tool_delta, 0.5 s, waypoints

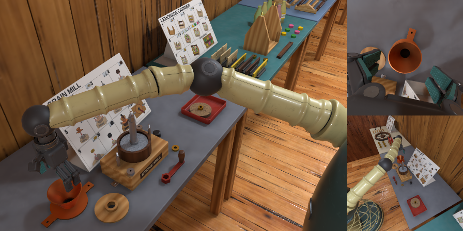R -352 765 629, 0 100 0, -83 0 56, 112. Base. Camera 903, 0 63 77, 100 0 0

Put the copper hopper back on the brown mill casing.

R500499543500500501500 B500500500
